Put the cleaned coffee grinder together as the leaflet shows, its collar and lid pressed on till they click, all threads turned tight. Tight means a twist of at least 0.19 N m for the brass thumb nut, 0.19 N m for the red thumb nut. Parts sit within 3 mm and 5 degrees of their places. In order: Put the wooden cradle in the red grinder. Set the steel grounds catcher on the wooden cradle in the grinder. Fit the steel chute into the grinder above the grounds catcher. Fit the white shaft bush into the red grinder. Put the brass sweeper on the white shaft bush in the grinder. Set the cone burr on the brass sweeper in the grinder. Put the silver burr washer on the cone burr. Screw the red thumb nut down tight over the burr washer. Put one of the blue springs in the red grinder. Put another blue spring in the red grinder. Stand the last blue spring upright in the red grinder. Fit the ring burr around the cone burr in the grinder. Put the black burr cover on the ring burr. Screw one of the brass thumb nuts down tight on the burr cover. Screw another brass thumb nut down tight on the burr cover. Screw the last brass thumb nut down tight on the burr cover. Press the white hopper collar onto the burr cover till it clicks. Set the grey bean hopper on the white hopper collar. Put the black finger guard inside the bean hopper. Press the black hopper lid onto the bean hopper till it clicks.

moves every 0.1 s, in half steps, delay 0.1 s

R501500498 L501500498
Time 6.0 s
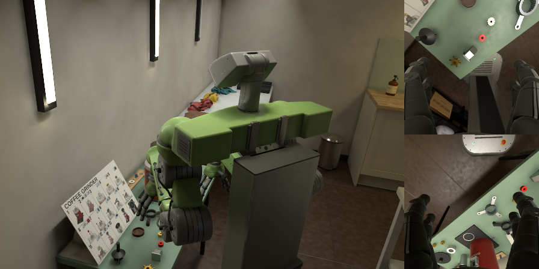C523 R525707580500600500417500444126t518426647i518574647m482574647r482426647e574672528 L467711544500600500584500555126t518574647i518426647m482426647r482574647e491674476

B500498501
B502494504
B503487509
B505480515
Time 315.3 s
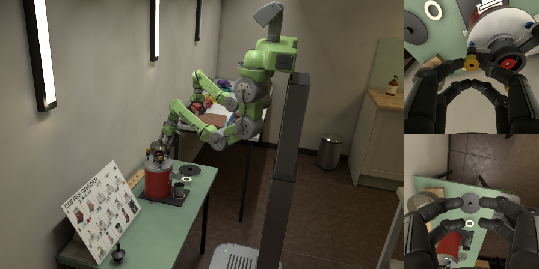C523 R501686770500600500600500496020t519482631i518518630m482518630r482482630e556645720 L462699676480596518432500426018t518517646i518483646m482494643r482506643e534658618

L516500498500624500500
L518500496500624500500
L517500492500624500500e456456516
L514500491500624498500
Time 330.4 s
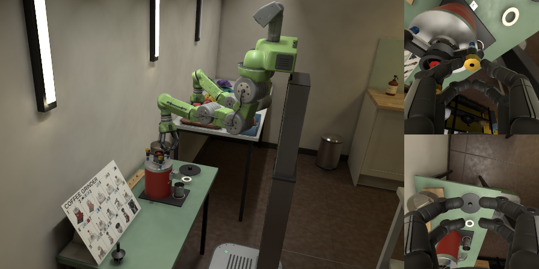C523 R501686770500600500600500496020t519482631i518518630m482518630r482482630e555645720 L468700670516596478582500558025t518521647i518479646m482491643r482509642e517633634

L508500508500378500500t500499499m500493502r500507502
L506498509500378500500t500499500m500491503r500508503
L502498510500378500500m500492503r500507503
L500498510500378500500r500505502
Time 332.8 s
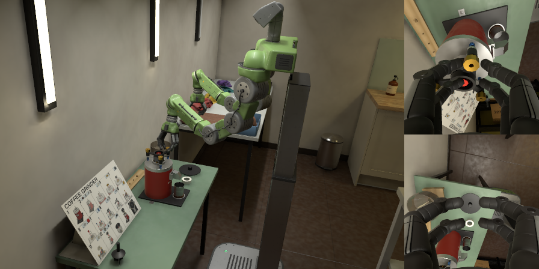C523 R501686770500600500600500496020t519482631i518518630m482518630r482482630e556645720 L464700670490596475593500462026t518521647i518479646m482480647r482521646e524656632

L505498497500480500500t500494500i500505500m500505500r500496500
hold
Li500505500m500505500r500496500
Lt500497499i500502499m500501499r500499500
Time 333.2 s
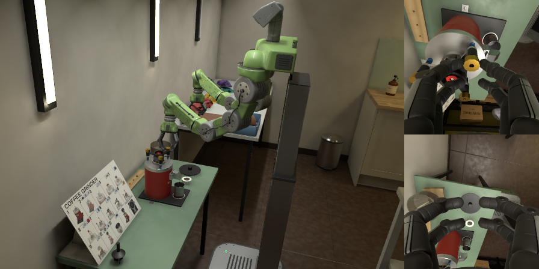C523 R501686770500600500600500496020t519482631i518518630m482518630r482482630e556645720 L465700669497596473599500487021t518518647i518481647m482483647r482519646e522654634

Lt500492497i500511496m500509497r500492497
Lt500486494i500520492m500516493r500484494
Lt500483492i500524489m500520491r500480491
Li500523490m500514493r500486494
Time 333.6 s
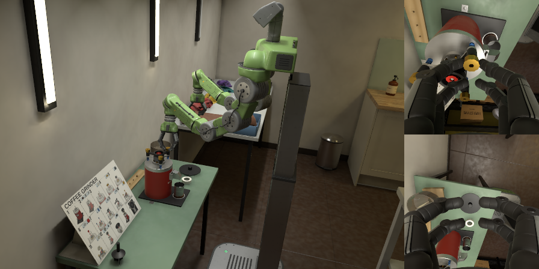C523 R501686770500600500600500496020t519482631i518518630m482518630r482482630e556645720 L465700669497596473599500487019t518517647i518482647m482491644r482511644e522654634

Lt500483493i500522491m500509496r500491496
Lt500484494m500508497r500492497
Lt500485494i500521492
Li500520492m500507497r500493497
Lt500487495i500518493m500505498r500494498
L501496496t500488495i500517494m500504498r500496498
Lt500489496i500515495m500502499r500497499
Lt500490496i500514495m500501499r500498499
Lt500490497m500501500r500499500
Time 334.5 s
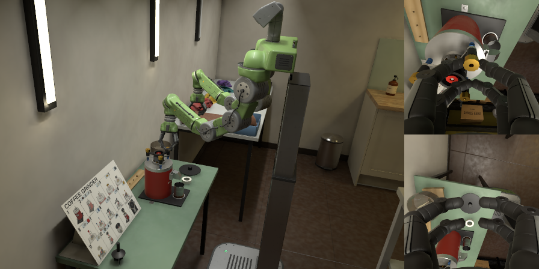C523 R501686770500600500600500496020t519482631i518518630m482518630r482482630e556645720 L465700669497596473599500487019t518517647i518482647m482494643r482507643e522654634

Li500513496m500501500
L501496496500508500500t500490497
L498498498500550500500t500491497i500511496m500500499r500501500
L492498500500594502500t500493498i500509497m500498501r500503501
L492498502502618502500t500494498i500508498m500496502r500504502
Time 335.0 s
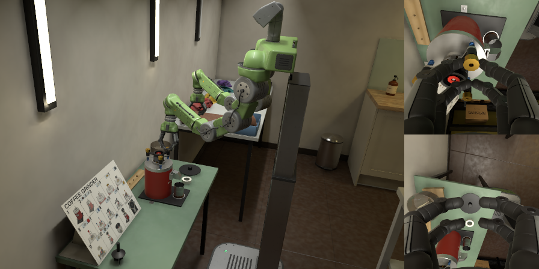C523 R501686770500600500600500496020t519482631i518518630m482518630r482482630e556645720 L464700670493596473596500473019t518517647i518482647m482494643r482508644e523655633

L493498506500622500500t500495498i500507498m500495502r500504501
L494498508500622500500t500496498i500506498r500504501
L496498509500624500500t500497499m500497501r500504501
L500500510502624502500r500502501
